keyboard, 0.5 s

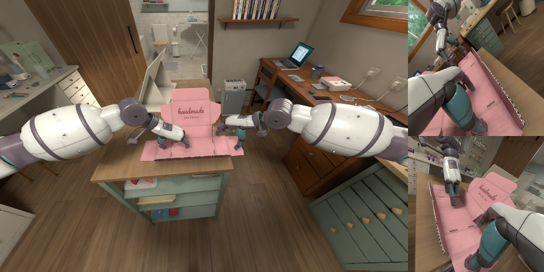R 112 478 438, -20 98 -1, -74 -15 66, 58, tips 21 4 153, 21 112 155, 8 54 93. L -135 499 416, -5 98 21, -100 -3 -9, 58, tips 21 -4 153, 21 -111 155, 9 -55 93. Base. Head -6 46. Camera 524, 0 72 70, 100 0 0

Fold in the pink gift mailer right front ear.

R> d59 f4 s75 x1 L> z4
